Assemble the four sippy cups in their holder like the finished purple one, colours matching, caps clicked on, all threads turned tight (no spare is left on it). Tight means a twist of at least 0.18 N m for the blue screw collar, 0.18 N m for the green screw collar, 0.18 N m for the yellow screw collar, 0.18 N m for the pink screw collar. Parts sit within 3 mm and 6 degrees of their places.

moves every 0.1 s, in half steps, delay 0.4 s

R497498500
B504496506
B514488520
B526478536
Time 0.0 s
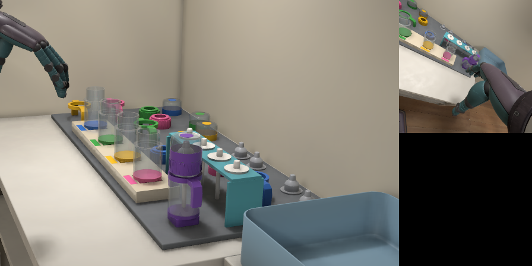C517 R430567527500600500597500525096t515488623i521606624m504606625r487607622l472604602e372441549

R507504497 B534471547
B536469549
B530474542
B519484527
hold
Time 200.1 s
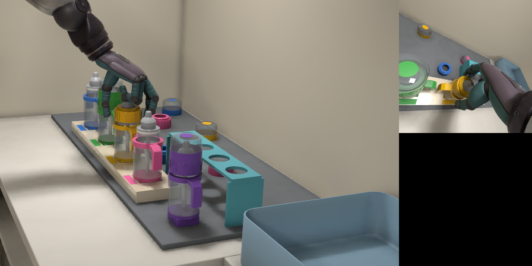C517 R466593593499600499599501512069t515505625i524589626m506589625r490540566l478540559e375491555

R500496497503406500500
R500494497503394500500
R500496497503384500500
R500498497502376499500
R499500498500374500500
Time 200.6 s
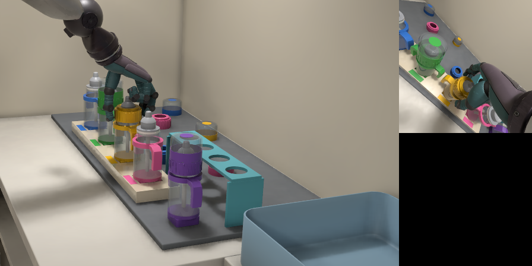C517 R467594593499600499575501566069t515505625i524589626m506589625r490540566l478540559e384496532

R498502501500374500500
R498502501500374503500e608606542
R497502503500374503500
R496502501498376501500
R496502501497390500500
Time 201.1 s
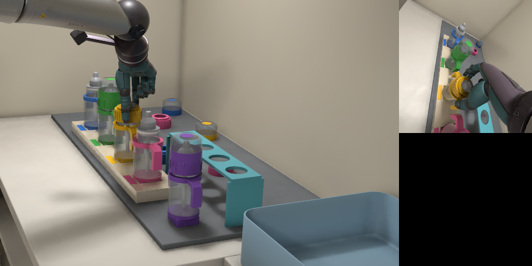C517 R467593593501600500493500600069t515505625i524589626m506589625r490540566l478540559e406524506

R496502501496410501500
R496500501496442501500
hold
hold
hold
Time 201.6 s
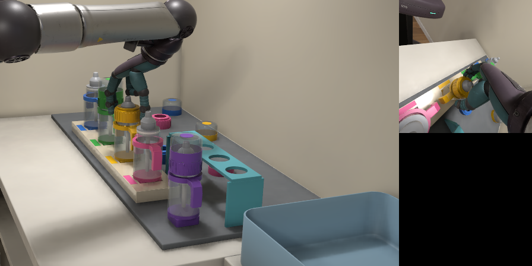C517 R467593593501600502416500555069t515505625i524589626m506589625r490540566l478540559e426542519

hold
hold
hold
R498500501
hold
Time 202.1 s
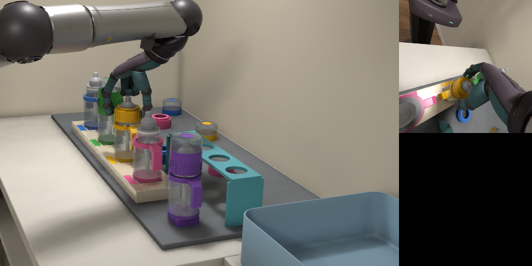C517 R467593593500600500408500538069t515505625i524589626m506589625r490540566l478540559e429543526

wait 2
R497498500500502500500t500504500i500496500m500495500
R497498500500506500500
Ri500496500m500495500
Rt500504500i500495500m500495500
Ri500495500m500495500
Rt500504500i500495500m500495500
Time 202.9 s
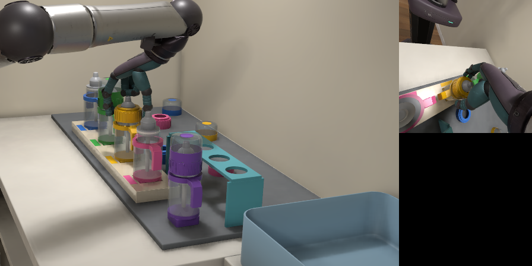C517 R467593593500600500408500539068t515505625i524588626m506588625r490540566l478540559e429543527

Rt500504500i500495500m500495500
R499498498500506500500t500500499i500499500m500499500
R499500498500528500500t500506499i499497499m500497499r500501499l501500500e491500476
R499500498500556500500t501513498i499494499m500494498r500500497l501500498
R499498498502588499500t501518498i499492499m500492498
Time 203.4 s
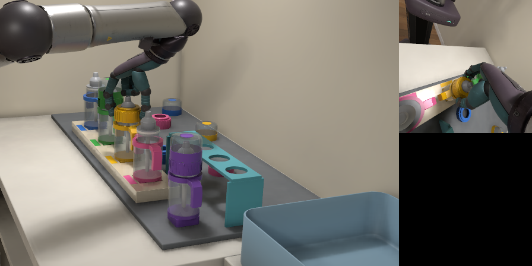C517 R467593594500600500409500541055t515511625i524581626m506580625r490540566l478540559e429543526

R499498498502610499500r500500497l501500497
R499498498502624499500t501518498i499490499m500490498r500500497e418440414
R499498498502628499500r500500497l500500498
R497498497502630499500t502517498r500500497l500500498
R496498498502630499500t502518498r500500497l500500498
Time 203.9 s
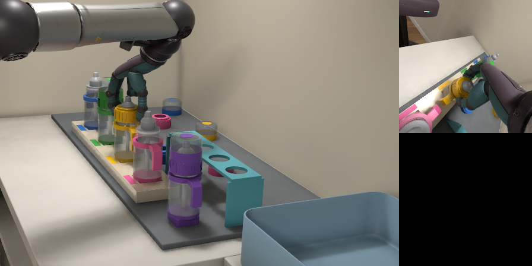C517 R467593594500600499431500572052t515513624i524579625m506579625r490540563l479540557e425541519

R496498498502628499500
R496498498500624500500r500501498l500501498
R496500498500610500500
R496500498499598498500
R496500498500588497500t504518498r499501498l500501498e423426647
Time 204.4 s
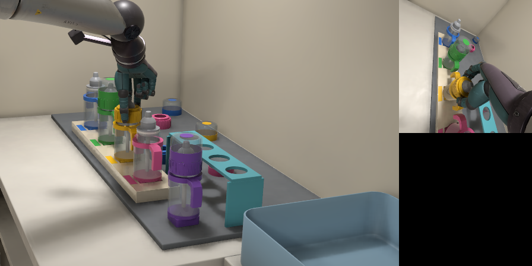C517 R467593593500600499522501597051t514513624i524579625m506579625r490540559l479540554e404522507

R496498498500580497500
R496498498502572499500
R496498498500568500500r500502499
R494498499500568500500
R496498501497576500500
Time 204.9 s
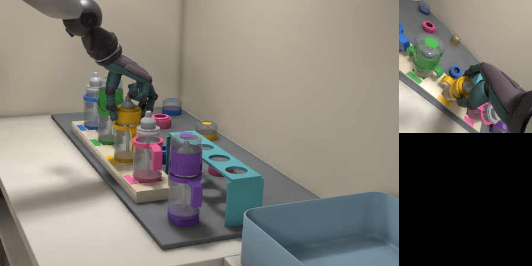C517 R467594593500600500586501551051t514513624i524579625m506579625r490541557l478541552e383496534

R496498501497586500500e504502553
R497498500499596498500
R497498500499610498500
R498498501499620498500
R498498501497628500500
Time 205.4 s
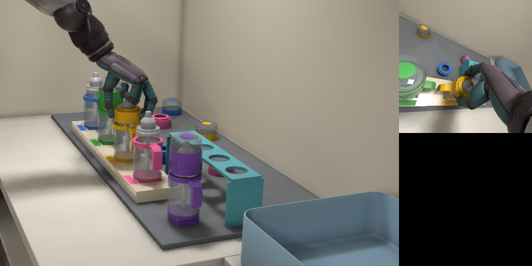C517 R467594593499600501600501498051t515514624i524580625m506580625r490543556l478542551e375491555

R498498501497630500500
R497498503498630501500e580552561
R497498503498624501500
R498498501498606501500
R498498501498582501500
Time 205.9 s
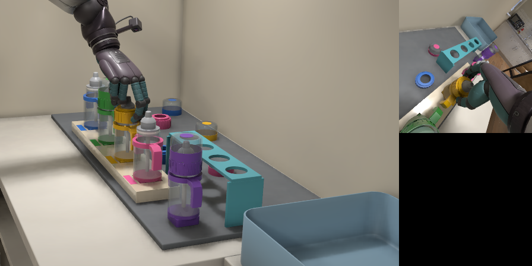C517 R467594593500600501561501421051t515513624i524580625m506579625r490543556l478542551e384495567

R498496501500548500500
R498498501500522500500
hold
hold
Rt502516498m500491498
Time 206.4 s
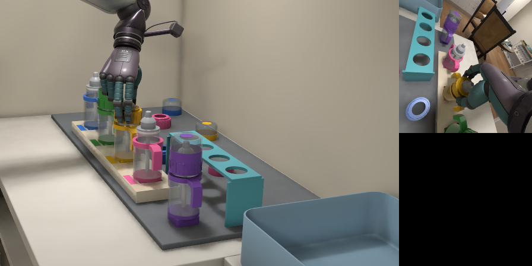C517 R467594593500600500484500401051t515513624i524580625m506579625r490543556l478542551e399506578

R498496501500498500500t501507500i500496500m500496500
Rt500499500i500501500m500501500
R498498501500494500500t500497500i500503500m500503500
R499498498500472500500t500495500i500504500m500504500
R499498498500444500500t500492500i500508500m500508500r500499502l500499501
R497498497500412500500m500508500r500498506l501498505e452460466
R497498497498388501500t500496500i500504500m500505500r500499505l500499504
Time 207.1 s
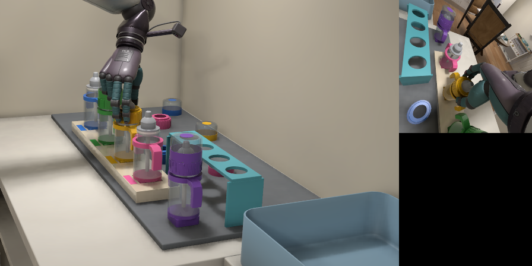C517 R466594593501600500479500402053t516513625i524581626m506580626r490543556l478542551e400507579

R497498497500376500500m500501500r500499503l500499503
R499498498500372500500t499500500r500498503l500500502
R499498498500370500500r500498504
R497498497500372500500
R497498497502384499500l500500502
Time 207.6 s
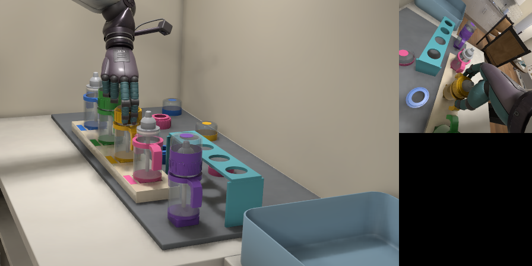C517 R467594594500600500527500404070t516505625i524589626m506590626r490541560l479540554e393501574

R497498497502396499500r500501501
R499498498502406499500r500501501
R500498497502416499500r500501501l501500501e499498442
R502498496502426499500l501500501
R502498496502430499500
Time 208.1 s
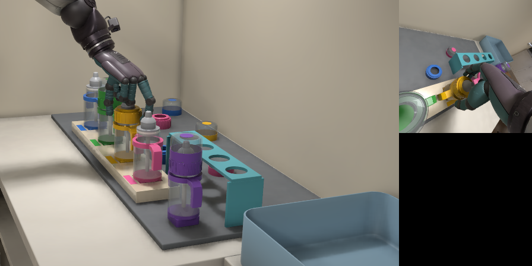C517 R466594593499600500595501469070t515505625i524589626m506589626r490539564l478540557e377492560

R502500496502430499500
R502498499502426499500l500499501e555540371
R502496499503422500500
R500496497503412500500
R500496497503396500500
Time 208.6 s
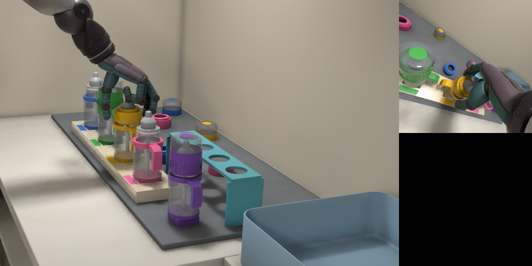C517 R466594593499600499594501534070t515505625i524589626m506589626r490540566l479540559e377492547

R500496497503382500500
R502496499501374502500
R500500500500370500500
R498502501500370500500
R496504501500370500500
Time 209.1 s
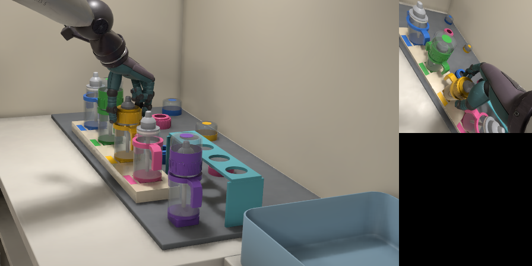C517 R466594594500600499554501584070t515505625i524589626m506589626r490540566l479539560e393507516

R496502501498370501500
R495502504498376501500
R495500504497392503500
R495500504497418503500
R497498503497454500500
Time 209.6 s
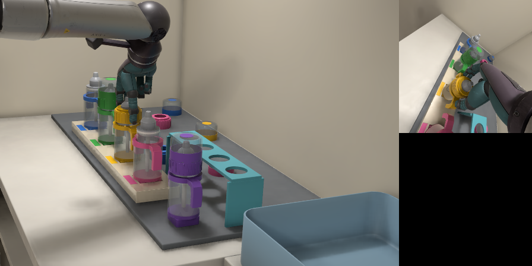C517 R467593593501600501460500591070t515505625i524589626m506589626r490540566l479539560e417535509

R497500503497480500500
hold
hold
hold
R499498498500504500500t500504500i499496500m500495500
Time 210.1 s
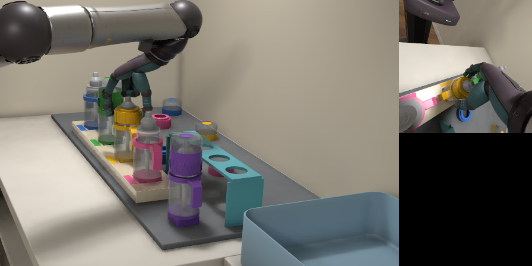C517 R467594593500600501408499540070t515505625i524589626m506589626r490540566l479539560e429543526

R499498498500508500500
Ri500496500m500495500
Rt500504500i500496500m500495500
Ri500496500m500495500
Rt500504500i500495500m500495500
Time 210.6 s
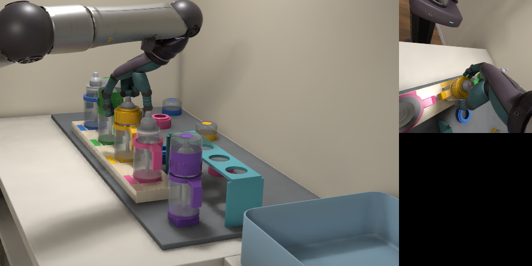C517 R467594594500600500408500538069t515505625i524589626m506588626r490540566l479539560e430543527

Rt500504500i500495500m500494500
R497498500499506498500t500499500i500495500m500499500e501506494
R497500500499528498500t500502500i500499500m500498499
R499500498500556500500t501510499i500497499m500495498r500500498l500501498
R499498498502588499500t501518498i499494499m500492498r500500497l501500497
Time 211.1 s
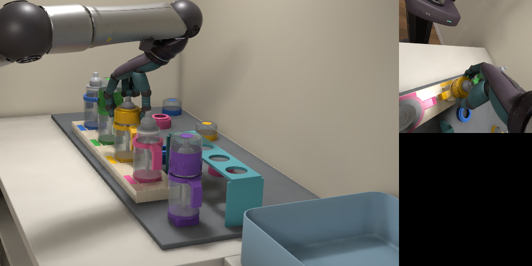C517 R467594593500600500409500541055t515511625i524581626m506580626r490540566l479539560e429543526

R499498498502612499500t501518498i499492499m500491498l501501497
R499498498502624499500t501518498i499491499m500490498r500500497l501501497
R499498498503630500500m500489498r500500497e405422433
R499498498502630499500i499491499l500500498
R496498498502630499500t502518498r500500497l500500498
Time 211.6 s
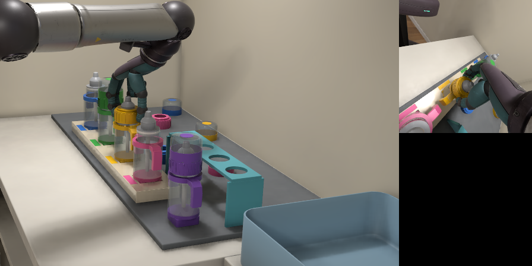C517 R467594594500600500431501572052t515512624i524580625m506579625r490540564l479539557e425541519

R496498498502628499500
R496500498500624500500r500501497l500501498
R496500498500612500500
R496500498499598498500
R496500498500586497500r499501498l500501498
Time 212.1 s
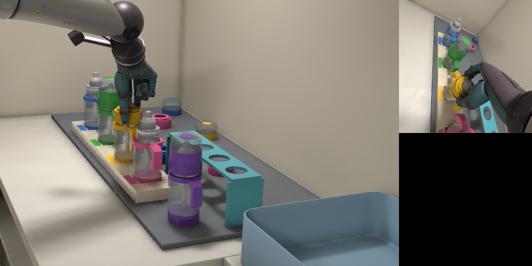C517 R467594593500600499523501597052t514512624i524579625m507579625r490540560l479540554e404521507

R496498498499580498500e439452628
R496498498500574500500
R496498498500572500500t503518497r500502499
R494498499499572498500
R494498499499580498500e493496562
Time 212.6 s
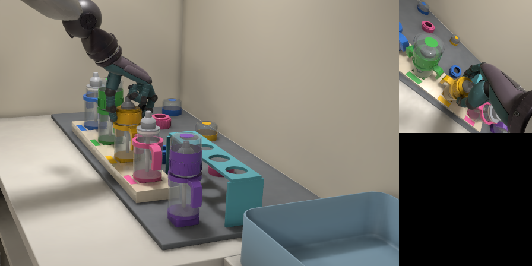C517 R467594593500600500586500551052t514513624i524579625m507579625r490541557l478541552e383496535

R497496500499590498500
R497498500499602498500
R498498501497616500500
R498498501497624500500
R498498501498630501500
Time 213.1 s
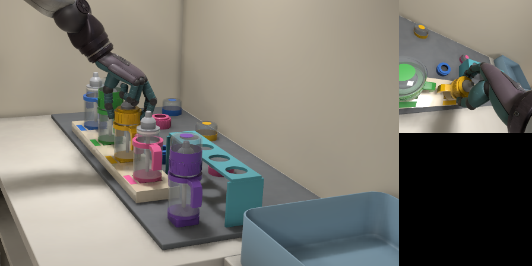C517 R467594593499600501600501494052t515514624i524580625m507580626r490543556l478542551e376491555

R498496501498624501500e576548560
R496496501498614501500
R496496501498596501500t505518498
R496498501498574501500
R493498501498550501500t509517498m498487497
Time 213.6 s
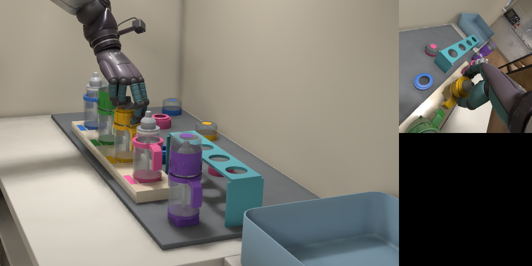C517 R467594593500600501556501417052t514513624i524579625m507579626r490543556l478542551e386496567

R492498499500528503500
Rt511517498i497491499
hold
hold
R498498501500516500500
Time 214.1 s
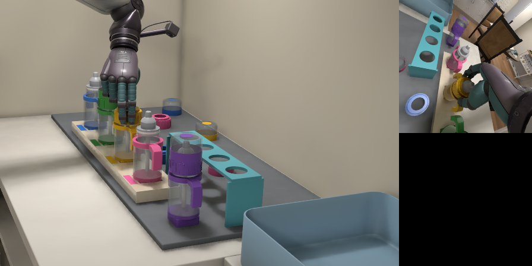C517 R466594593500600500499500400051t511514624i525579625m507579626r490543556l478542551e398504576

R498498501500530500500t511518498m499490498
R501498502500528500500
hold
Rt514517498i498490499m499490497
hold
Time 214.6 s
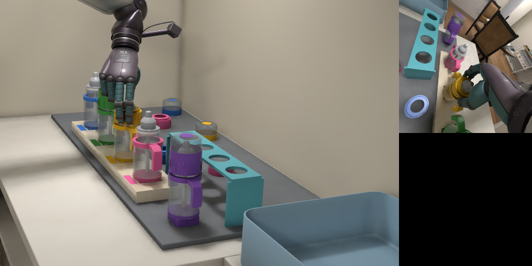C517 R466594593500600500492500400050t512513624i524579625m506578626r490543556l478542551e399505577

hold
R500498500502502499500t507509500i499495500m500494499
Rt499500500i500499500m500500501
Rt500498500i500502500m500502500
R500496500t500496500i500504500m500504500
R499474498t502490500i499510500m500510499r500499502l500499501
R499448498t503487500i499515499m500514499r500496504l501497503
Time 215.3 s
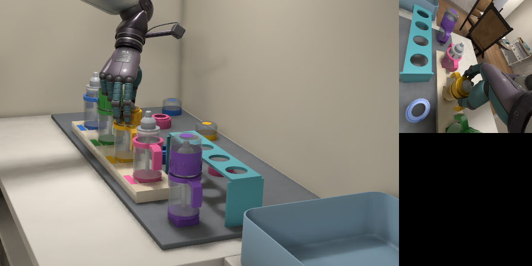C517 R466594593500600500484500401051t511514624i524580625m506579625r490543556l478542551e400507578

R501420502502496499500t504491500i499509499m500510499r500499505l501498505
R506410511503488497500t503496500i500503500m500504500r500499503e480482485
R522430534505478493500r500500506l500500502
R539460558507470492500t501500500m500499500l500501503
R557498580508464491500i500499500r500499505l500500503
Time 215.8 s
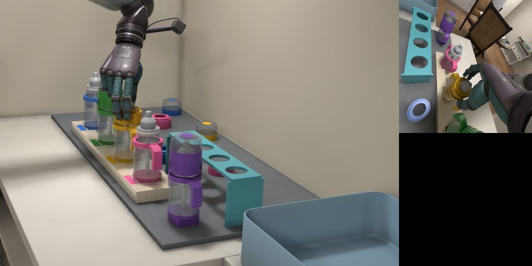C517 R467590594500600500483500401070t511504624i524590626m506589625r490542557l478541552e399506577

R565524594508460488500r500500502
R568542597509456485500r500500501
R566550598509456485500l500500501
R566554595507456484500
R566556595507456484500
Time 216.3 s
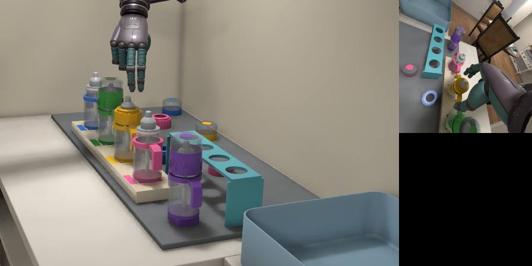C517 R473578603504600505500505400078t515500624i524593626m506593625r490540565l478540557e398506578

R565558594506456482500e534552536
R564558595506456482500
R565558594506456482500
R565558594505458481500
R560558588505460481500
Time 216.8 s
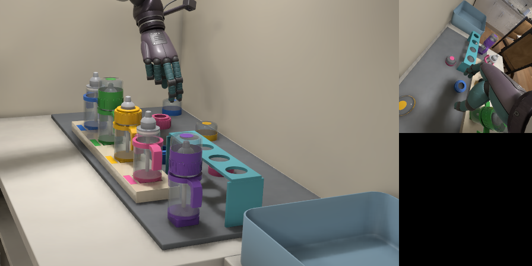C517 R489589626511599513534508406077t515500624i524593625m506593625r490540566l478539559e406516588

R554556577505464481500
R541550554503470485500
R525542534503478488500
R511526517
hold
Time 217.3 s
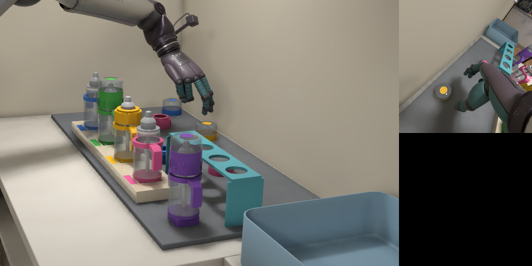C517 R504602648519596521563505423077t515500624i524593625m506593625r490540566l478540559e412530597

hold
hold
hold
hold
R501498494
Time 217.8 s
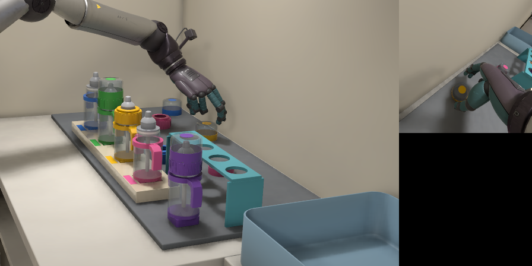C517 R510610656523594525575500433077t515500624i524593625m506593625r490540566l478540559e414537600

hold
R501498494
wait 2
R497522497t500506500i500495500m500495500
R497544497
R497556497t500506500i500495500m500495500
R500548497t500506500i500495500m500495500
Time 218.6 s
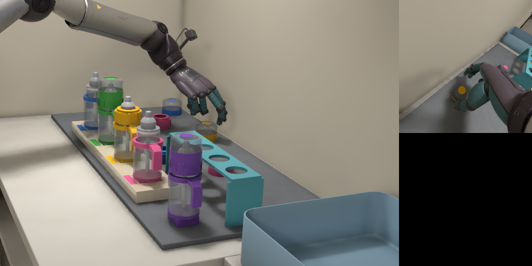C517 R510610656523594526575500433077t515500624i524593625m506593625r490540566l478540559e415537600

R500528497t500505500i500495500m500495500
Rt500505500i500495500m500495500
R497500497t500505500i500495500m500495500
R497498497t500504500i500495500m500495500
Rt500504500i500495500m500495500
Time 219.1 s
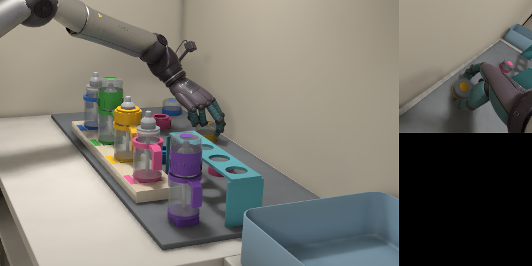C517 R510618656523594526575500433065t515507624i524587625m506587625r490540566l478540559e415540602

Rt500499500i500495500m500495500
Rt500501500i500499500m501500500
R497494497500498500500t501512499i499496499m500496499r500500499l501500499
R494476489498492501500t502525496i499492499m500492498r500500497l501500498
R488452479497486500500t502531494i499487498m499487497e495452468
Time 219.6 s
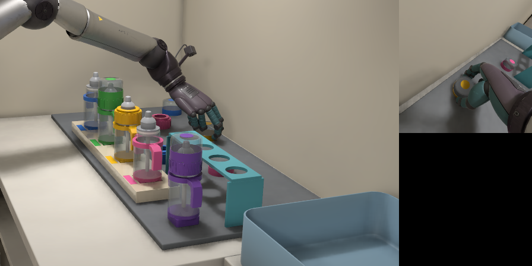C517 R510620656523594526575500433052t515513624i524580625m506580625r490540566l478540559e416541602

R475432456496476501500t502528494i499486498r500500497l501500497
R457424434496466501500t502528493i498483497m500484496r500500497
R446424417495458504500i498483497l500500498
R440428410495456504500r500500497l500500498
R439432408497456503500r500500497l500500498
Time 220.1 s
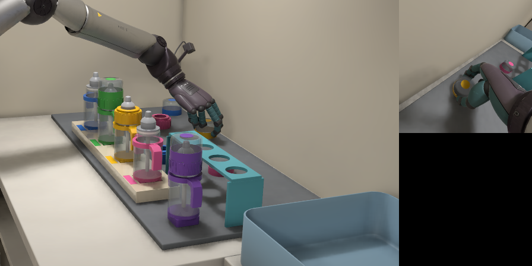C517 R509617655521594526577500436048t515516624i524579625m506579625r490540564l479540557e415537600

R439432408497456503500
R439432408500454503500r500501497l500501498
R441430407500454503500
R441430407500456503500e444452373
R441430407501456502500e441462378
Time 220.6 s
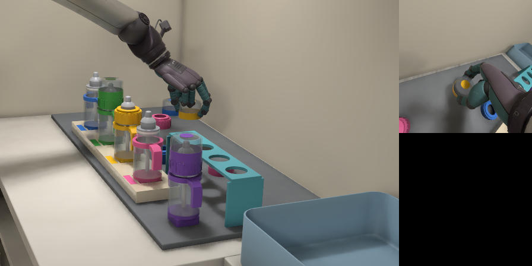C517 R498601638512595528593499463046t515516624i524578625m507578625r490540560l479540554e406511579

R441432407503456503500r499501499l500501499e434470389
R441436407504454502500e427476402
R438444406505454503500e427482415
R439458408507456502500m499486496r500502499e432488429
R449490423507460502500e459500436
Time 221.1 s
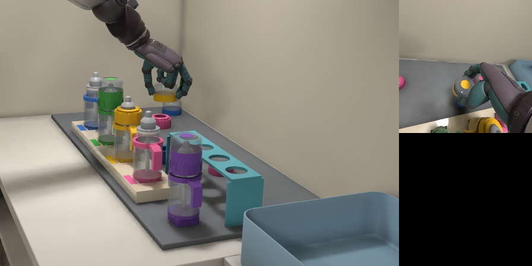C517 R484585617501596529600500497046t515516624i524578625m507577625r490541557l479541552e392497552

R462522443507466502500e491512435
R478542466506478501500
R490544485504488502500
R496532495
hold
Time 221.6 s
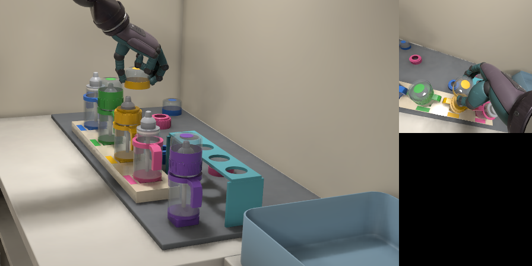C517 R470575597490595530596500530046t515517624i524578625m506577625r490543556l478542551e376493535

hold
hold
hold
hold
R498498501
